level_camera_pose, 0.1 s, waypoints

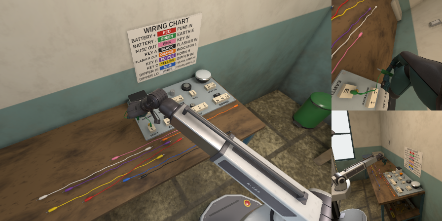R -166 674 535, -4 90 44, -99 3 -16, 0, tips 17 37 103, 19 58 104, 7 33 70, -8 29 64, -17 31 56. Base. Camera 841, -2 76 65, 100 3 0
R459668384496590544401503484000t500500500i500500500m500500500r500500500l500500500 B500500500

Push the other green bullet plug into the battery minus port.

R455669411487579559403501477000t501509495i502491495r500501500l501500501 B500499500
